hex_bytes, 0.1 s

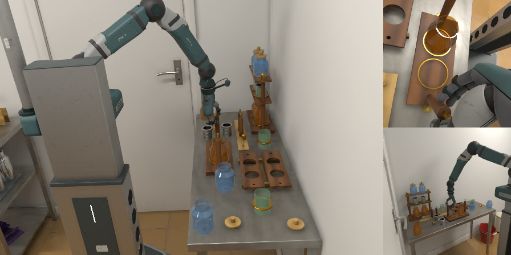R 58 689 1519, 36 80 48, -48 60 -64, 29, tips 15 25 124, 24 66 125, 6 72 125. Base. Camera 847, -4 43 90, 100 9 0

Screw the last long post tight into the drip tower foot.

80B8038017F56675E0ACA8008008008008008007FF7F4800800800800
